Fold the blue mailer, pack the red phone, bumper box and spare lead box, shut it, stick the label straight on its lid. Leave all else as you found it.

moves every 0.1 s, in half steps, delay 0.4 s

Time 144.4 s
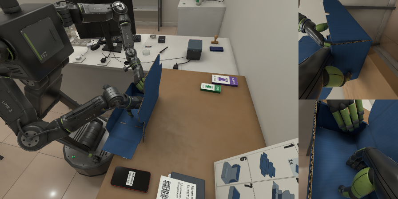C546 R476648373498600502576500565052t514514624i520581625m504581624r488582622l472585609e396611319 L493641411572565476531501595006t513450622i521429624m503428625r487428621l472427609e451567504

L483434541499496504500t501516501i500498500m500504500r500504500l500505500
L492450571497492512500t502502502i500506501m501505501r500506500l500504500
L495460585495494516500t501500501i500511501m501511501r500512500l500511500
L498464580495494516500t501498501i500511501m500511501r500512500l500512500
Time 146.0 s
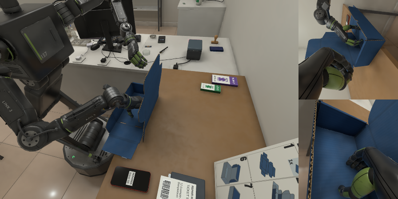C546 R476648373498600502576500565052t514514624i520581625m504580624r488582622l472585609e396610319 L486616432567571476527507596000t515450619i521443624m504446623r487442622l472440610e436542523

L541480484498490492500
L551474481497488491500
L558470481495486490500e516516487
L565466478495484490500e518520483
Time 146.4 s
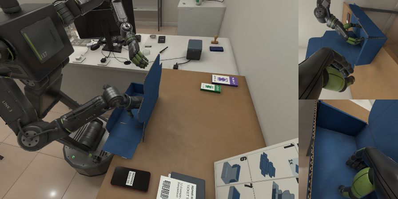C546 R476648373498600502576500565052t514514624i520581625m504580624r488582622l472585609e396610319 L488615431568569477525507597004t515463624i521443625m504443625r487442622l472441610e437542523

L566464476494482491500e520522480
L569458476493478493500e523524477
L569458478492476495500e523526477
L569462483491476496500e521534478
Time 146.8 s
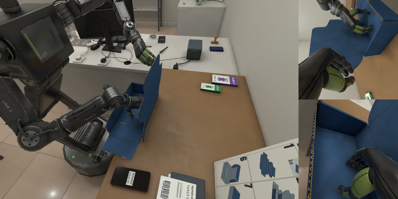C546 R476648373498600502576500565052t514514624i520581625m504580624r488582622l472585609e396610319 L499609428575564482517508598005t515463624i521443625m504443625r487442622l472441610e440543519

L565466485490474501500e521540475
L560470489490474508500e520540473
Re498510506 L552480493488474514500e518544473
L545484496488474518500e517548470
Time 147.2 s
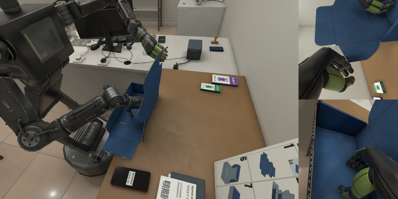C546 R476648373498600502576500565052t514514624i520581625m504580624r488582622l472585609e396611319 L515600424580560491501513599005t515463624i521443625m504443625r487442622l472441610e445548514

L536498500488478526500e514552471
L528508501486482529500e510550473
L519516503485484533500e509550472
L509522504483488537500e506552473
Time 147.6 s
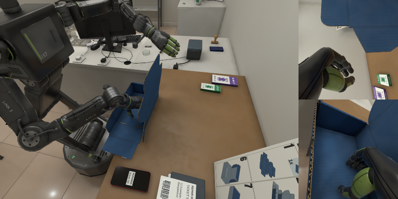C546 R476648373498600502576500565052t514514624i520581625m504580624r488582622l472585609e396611319 L528594422577564502481520596005t515463624i521443625m504443625r487442622l472441610e450556508

L501530503481492540500e499558476
L493534503478496541500e498552477
L486534503476500540500e494550480
L482532502475504538500e492550480
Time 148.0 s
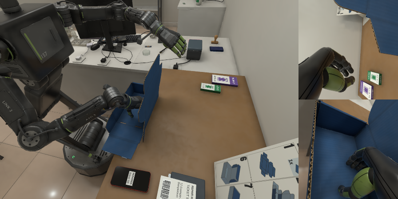C546 R477648373498600502576500565052t514513624i520581625m504580624r488582622l472585609e396611319 L534596423560580505462523590005t515463624i521443625m504443625r487442622l472441610e452567502

L477530502474506536500e490548482
L475526502474508533500e488544485
L476524504473508530500e487540487
L478520505474506526500e489536488
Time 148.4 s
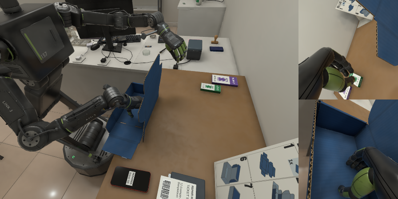C546 R477648373498600502576500565052t514513624i520581625m504580624r488582622l472585609e396611319 L532604423533594492452524584005t515463624i521443625m504443625r487442622l472441610e452579497

L481516504475506520500e488532490
L482512505477506516500e489526491
L485510505481506514500e491522492
L488508504486504510500e493518493
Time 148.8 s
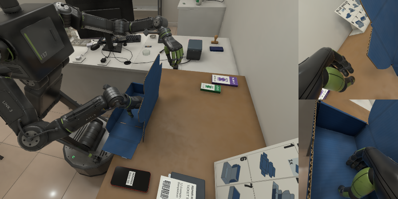C546 R477648373498600502576500565052t514513624i520581625m504580624r488582622l472585609e396611319 L525610423507595471450529582005t515463624i521443625m504443625r487442622l472441610e449589494

L493504503490502508500
L497500501
hold
L498500499500500500500
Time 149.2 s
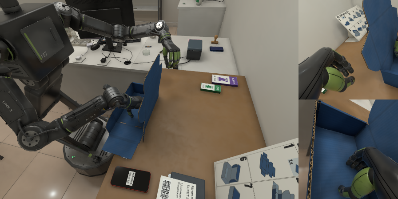C546 R477648373498600502576500565052t514513624i520581625m504580624r488582622l472585609e396611319 L521613424493589455450536578005t515463624i521443625m504443625r487442622l472441610e446595492

hold
hold
hold
hold
